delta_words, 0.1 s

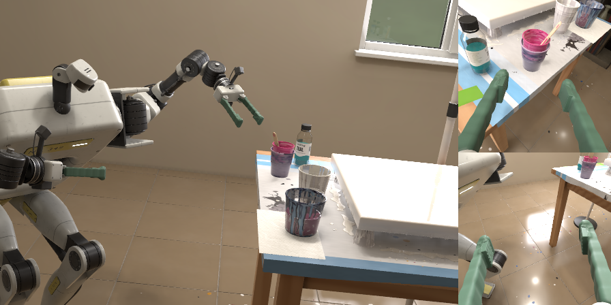R -326 574 1464, 48 28 83, 88 -20 -44, 124. L 124 536 1995, 55 45 -71, -80 1 -61, 76. Camera 673, 3 31 95, 99 -10 0

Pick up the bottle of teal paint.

R right 0 L right 51 down 3 away 9 ccw 9
